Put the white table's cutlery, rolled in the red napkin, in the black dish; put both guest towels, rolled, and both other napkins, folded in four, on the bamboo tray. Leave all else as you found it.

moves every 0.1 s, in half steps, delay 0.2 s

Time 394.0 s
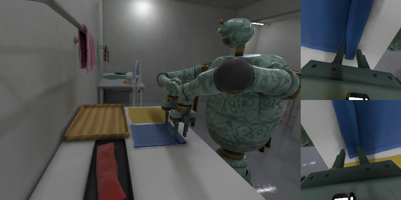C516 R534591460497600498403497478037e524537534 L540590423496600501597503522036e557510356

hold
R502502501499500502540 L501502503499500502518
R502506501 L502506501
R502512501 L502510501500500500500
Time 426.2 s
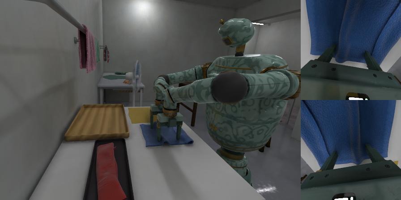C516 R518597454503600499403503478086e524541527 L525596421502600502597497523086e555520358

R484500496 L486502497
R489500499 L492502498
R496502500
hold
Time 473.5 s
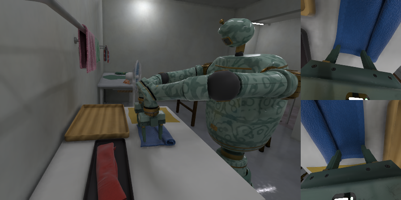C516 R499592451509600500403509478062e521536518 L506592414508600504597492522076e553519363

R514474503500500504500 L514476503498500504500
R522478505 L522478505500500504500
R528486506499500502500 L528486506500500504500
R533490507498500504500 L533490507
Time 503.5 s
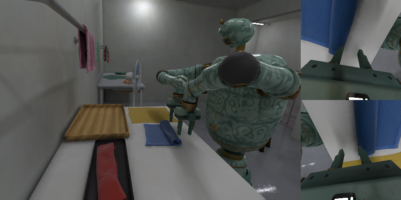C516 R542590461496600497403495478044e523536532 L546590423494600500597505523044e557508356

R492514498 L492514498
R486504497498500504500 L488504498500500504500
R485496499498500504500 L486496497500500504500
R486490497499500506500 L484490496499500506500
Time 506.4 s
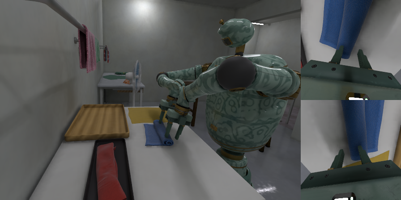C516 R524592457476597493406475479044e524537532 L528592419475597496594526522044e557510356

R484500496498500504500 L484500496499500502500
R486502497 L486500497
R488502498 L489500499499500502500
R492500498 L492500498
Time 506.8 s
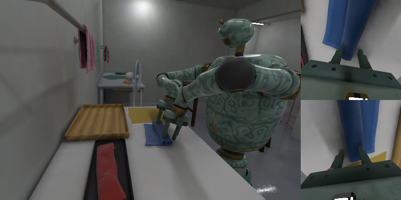C516 R520593456474596492406473479044e524538532 L524592418474596496594527521044e557510356

R496498500
L500500500
hold
hold
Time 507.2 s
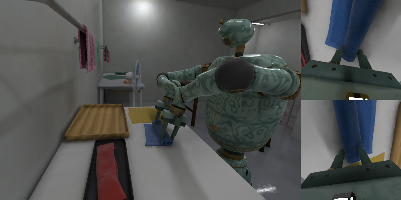C516 R518593456474596492406473479044e524538532 L523592417473596495594527521044e557510356

hold
R498500499502500496500 L498498499502500496500
R496498498503500490500 L496498498503500490500
R495496497504500484500 L495498497504500484500
R492494498504500480500 L492496498505500478500
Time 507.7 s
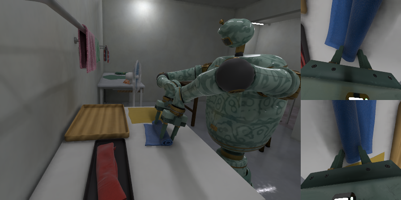C516 R518593456476597493406475479044e524538532 L523592417475597496594525522044e557511356

R489494499504500477500e499498490 L491494500505500478500
R489496499505500478500 L491494500505500478500
R492496498504500480500 L490494497504500480500
R490494497503500481500 L490496497503500481500
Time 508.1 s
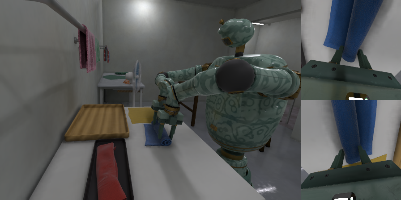C516 R516592455492600496403491478044e523537529 L521591417490600500597510522044e556511357

R489494499503500486500 L489494496503500486500
R488494498503500490500 L489494496501500489500
R486494497501500494500 L488494498501500494500
R486496497 L486496497
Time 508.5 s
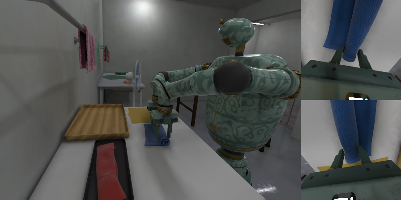C516 R513591455504600499403504478044e522535526 L518590416503600503597496522044e555513358

R486496497 L484496496
R486496497 L484496496
R486496497501500503500 L484496496499498502500
R486498497500500504500 L483498498498500504500
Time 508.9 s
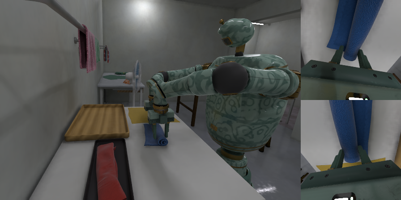C516 R510590454506600499403506478044e522535525 L515590416505600503597494522044e555513360

R485500499500500504500 L483498498500500504500
R485500499498500504500 L484500496500500504500
R486500497498500504500 L482500495499500506500
R486500497500500504500 L484500496
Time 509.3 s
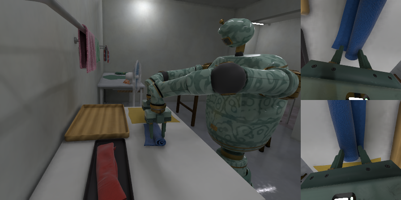C516 R507590453504600499403504478044e522535524 L511589415503600503597496522044e554514360

R488500498500500504500 L488500498498500504500
R492498498 L492500498
R496498498499500502500 L496500500
hold
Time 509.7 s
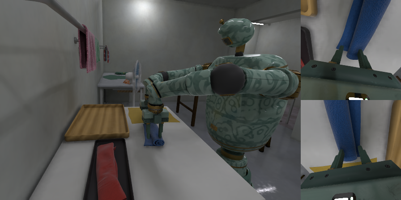C516 R504590452501600499403501478044e522535523 L508590414500600502597499522044e554514361

hold
L501498498
hold
R498500499 L498498499
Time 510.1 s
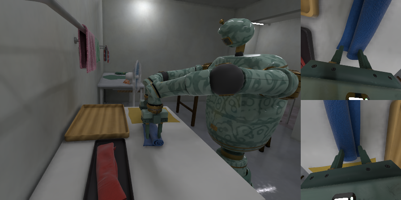C516 R503590452501600498403500478044e522535523 L507590414500600502597500522044e554514361

R494500499 L494500499
R489500499 L489500499
R488500498 L486500497
R486500497 L484500496
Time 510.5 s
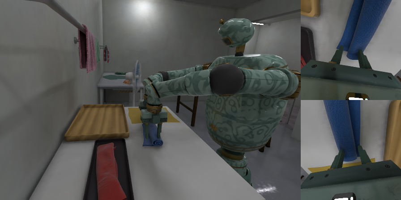C516 R502590452501600498403500478044e522535523 L506590414500600502597500522044e553515362

R484500496 L484500496
R484500496 L483500498
R485502499 L485502499
R489502499 L488502498
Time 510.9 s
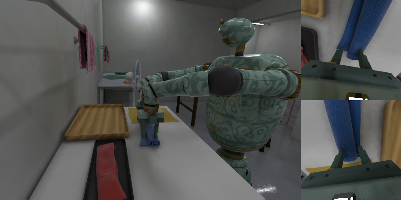C516 R498590451501600498403501478044e521535521 L502590413500600502597499522044e553516363

R492500498 L492500498
L496498498
hold
hold
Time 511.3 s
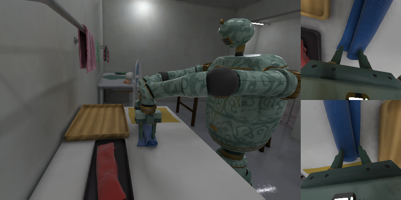C516 R496591450501600498403500478044e521536520 L500590412500600502597499522044e552517365

R500498500 L498498499
R497496501 L498496499
R496494500 L496494498
R494494499 L494494499
R494496499 L494496499
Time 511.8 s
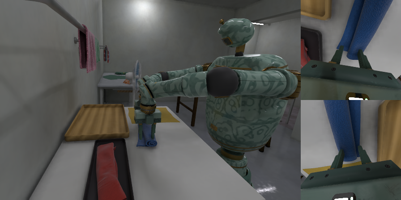C516 R496590451501600498403500478044e521535520 L499590412500600502597500522044e552516365

R492496498 L494498499
R492496498 L491498500
R492498498 L489498499
R492500498 L492498498
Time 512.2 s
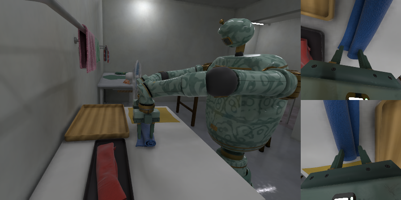C516 R494589450501600498403500478044e521535518 L497589412500600502597500522044e552517366

R492500498 L492498498
R492498498 L492498498
R494498499 L490498497
R494498499 L492500498
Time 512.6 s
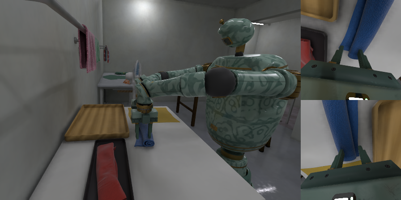C516 R492590450501600498403500478044e521535517 L495589411500600502597500522044e551517367

L496500500
R498498499
hold
hold
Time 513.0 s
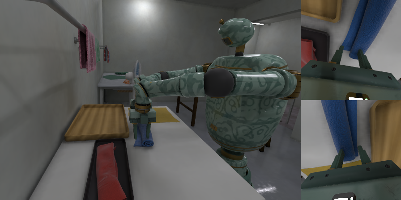C516 R491589449501600498403500478044e521535516 L494589411500600502597500522044e551518368

hold
L500504500
R504498500 L500506500
L502504501
R502498501
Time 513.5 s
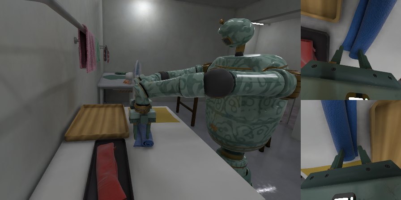C516 R491589449501600498403500478044e521535517 L494590411500600502597500522044e551518368

hold
hold
R502484501500500504500
R502472501498500508500
R502478501
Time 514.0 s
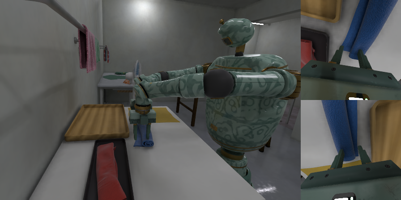C516 R491589449500600498403500478044e521534517 L494590411500600502597500522044e551518368

hold
hold
hold
R509498500500500504529
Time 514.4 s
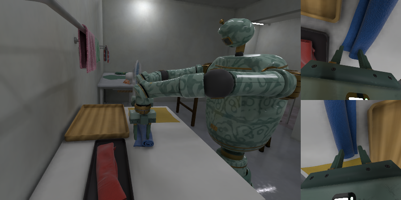C516 R491585450497600497403497478044e521533518 L494590411500600502597500522044e551518368

R514496503500500509500
R516500504498500512500
R518508505496500516500
R517518502497500514500
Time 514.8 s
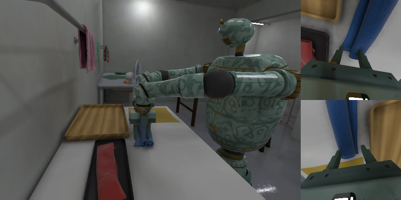C516 R493585450493600497403492478073e521533521 L494590411500600502597500522044e551518368

R511524501498500508500
R506530501500500504500
R502530501
R500526500
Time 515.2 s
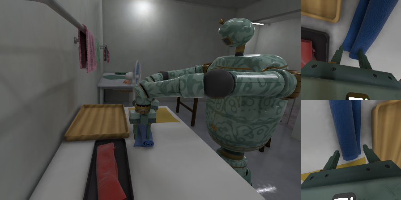C516 R496589450484599495404483478073e522536524 L494590411500600502597500522044e551518368

R500518500
hold
hold
hold
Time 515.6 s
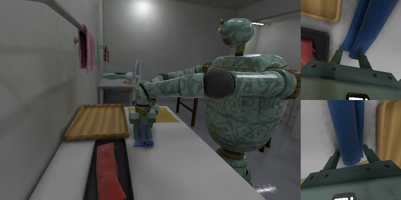C516 R496595450484599495404483478073e523539524 L494590411500600502597500522044e551518368

hold
R502500501500500500497
hold
R500500500500500500497
hold
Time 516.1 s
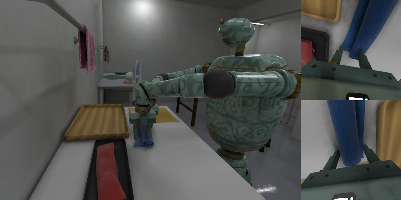C516 R496595450484599495404483478070e523539524 L494590411500600502597500522044e551518368

R501498498499500502497
R503498499
R502498501500500500497
hold
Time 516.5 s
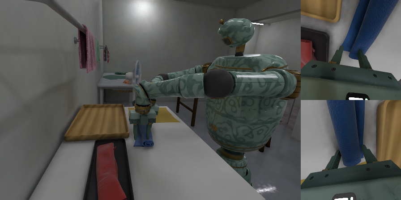C516 R496595450483598495404482478064e523539524 L494590411500600502597500522044e551518368

R500500500500500500497
hold
R502498501500500500497
R502498501
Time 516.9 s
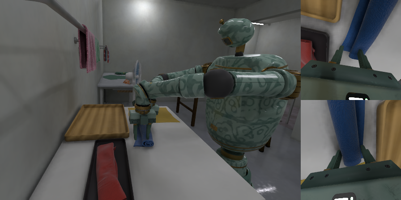C516 R496595450483598495404483478058e523539524 L494590411500600502597500522044e551518368

R500498500500500500497
hold
R500500500500500500497
R502500501
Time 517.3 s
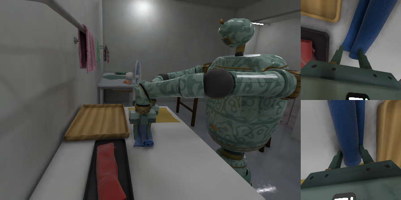C516 R496595450484599495404483478052e523539524 L494590411500600502597500522044e551518368

R502498501500500500497
hold
R500500500500500500497
hold
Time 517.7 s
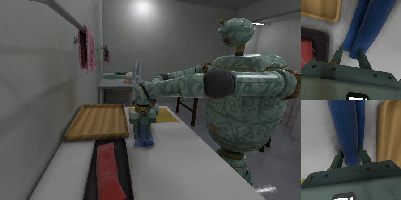C516 R496595450484599495404483478046e523539524 L494590411500600502597500522044e551518368

R503498499500500500497
hold
R500498500500500500497
R500500500
